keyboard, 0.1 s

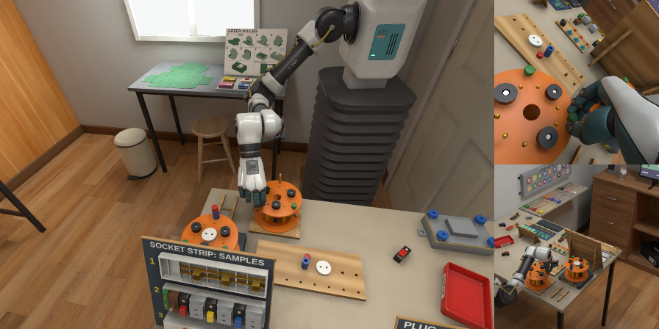R 12 576 506, 0 100 0, 8 0 -100, 9, tips 15 34 125, 24 60 126, 6 56 126, -10 41 66, -21 39 60. Base. Camera 685, -2 65 76, 100 4 0

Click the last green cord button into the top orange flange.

> r1 x9 thumb 0 1 0 middle 0 -1 0 ring 0 0 -3 little 1 -1 -1
